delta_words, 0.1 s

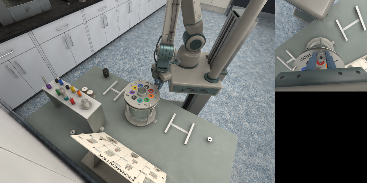R 132 588 532, -1 100 -1, 48 0 -88, 25. Base. Camera 840, 2 77 64, 100 -3 0

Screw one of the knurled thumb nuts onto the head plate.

R right 1 down 2 away 1 close 25 B500500500
